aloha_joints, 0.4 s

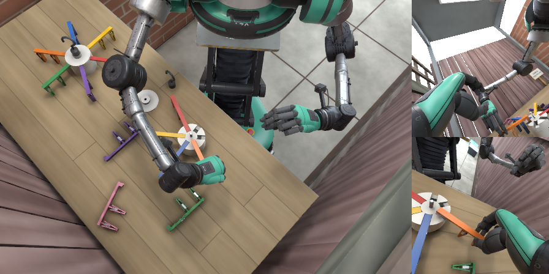R joints 67 24 -62 67 98 -92 -83, 494 -61 93, -1 -1 -100, -53 85 -1, 9, tips 15 33 124, 21 58 125, 3 57 125, -10 40 66, -21 39 60. L joints -5 27 4 121 125 -59 -77, 381 91 234, 28 -88 -38, -9 37 -92, 28, tips 15 -25 124, 24 -68 126, 6 -68 126, -9 -40 66, -21 -39 60. Torso joints 304. Base. Camera 727 -47 1023, -35 -3 -94, -9 100 0
[-0.092, 0.470, 0.061, 2.110, 2.173, -1.033, -1.341, 0.29, 0.015, -0.025, 0.124, 0.024, -0.068, 0.126, 0.006, -0.068, 0.126, -0.009, -0.040, 0.066, -0.021, -0.039, 0.060, 1.178, 0.413, -1.087, 1.178, 1.713, -1.598, -1.444, 0.10, 0.015, 0.033, 0.124, 0.021, 0.058, 0.125, 0.003, 0.057, 0.125, -0.010, 0.040, 0.066, -0.021, 0.039, 0.060, 0.304, 0.000, 0.000, 0.000]

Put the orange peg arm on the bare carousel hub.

[-0.092, 0.469, 0.061, 2.109, 2.173, -1.033, -1.342, 0.29, 0.015, -0.025, 0.124, 0.024, -0.068, 0.126, 0.006, -0.068, 0.126, -0.010, -0.040, 0.066, -0.021, -0.039, 0.060, 1.154, 0.406, -1.093, 1.166, 1.698, -1.578, -1.462, 0.00, 0.015, 0.045, 0.121, 0.021, 0.052, 0.124, 0.004, 0.052, 0.122, -0.010, 0.040, 0.066, -0.021, 0.039, 0.060, 0.304, 0.000, 0.000, 0.001]
